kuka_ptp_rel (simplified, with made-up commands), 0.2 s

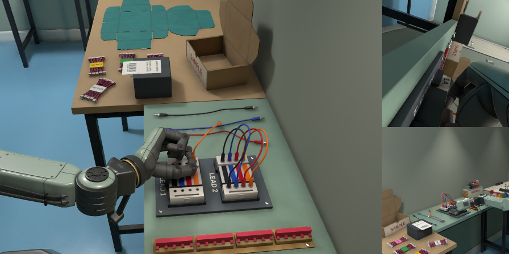R joints 14 -7 91 79 -59 -165, 588 71 45, 94 12 -32, -11 99 7, 0, tips 21 44 128, 25 64 131, 9 54 76, -13 51 67. Torso joints 676. Base. Camera 516 -525 633, 8 77 -64, 100 -9 1

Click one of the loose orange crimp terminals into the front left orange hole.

PTP_REL {A1 -0.08, A2 0.34, A3 -1.51, A4 0.64, A5 0.27, A6 -1.25}
